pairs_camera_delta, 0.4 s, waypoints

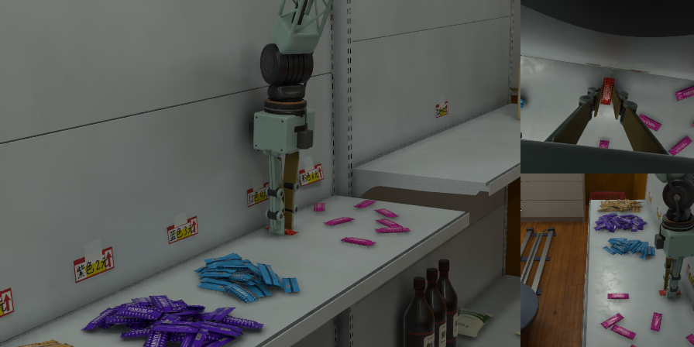R 46 102 1858, -2 97 26, 56 -20 81, 25. Camera 536, -3 -98 -22

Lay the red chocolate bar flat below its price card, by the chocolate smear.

rotation rx=-0.1 ry=+0.0 rz=+0.1 grip=+12
